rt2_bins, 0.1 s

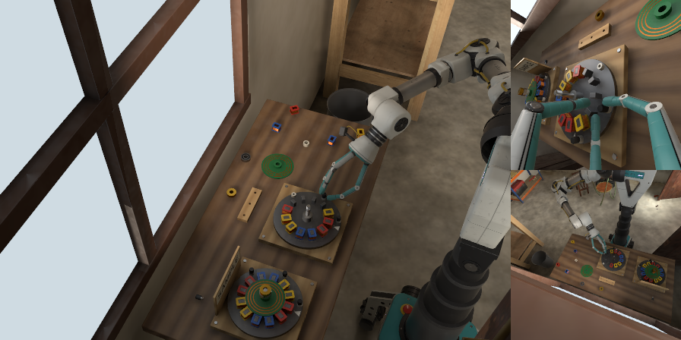R 437 -35 61, 37 67 -64, -31 -56 -77, 23, tips 0 -17 199, 17 9 199, -16 9 199. Base. Camera 148 951 1386, 30 -56 -77, -89 -46 0

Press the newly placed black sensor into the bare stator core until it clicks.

0 128 128 128 103 144 127 221 128 128 128 128 128 128 128 128 128 128 128 128
